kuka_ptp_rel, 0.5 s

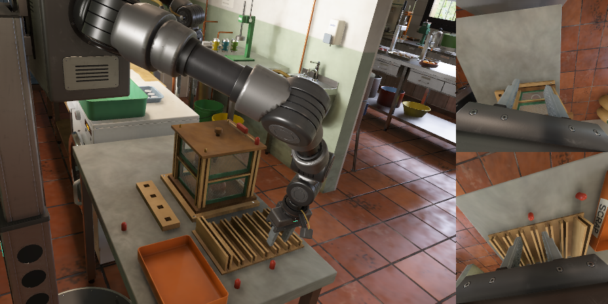R joints 70 54 -117 78 -39 8 32, 464 -438 102, 2 23 -97, -99 10 1, 40. L joints 100 30 -120 98 -64 5 42, 535 253 306, 0 0 -100, 91 -41 0, 50. Torso joints 939. Base. Camera -184 -975 762, 56 70 -45, 81 -57 12

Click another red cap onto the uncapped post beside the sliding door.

R: PTP_REL {A1 -5.46, A2 -3.03, A3 0.38, A4 -7.78, A5 4.18, A6 3.07, A7 -2.40}
L: PTP_REL {A1 0.03, A2 -0.04, A3 0.03, A4 0.10, A5 -0.04, A6 -0.04, A7 0.13}
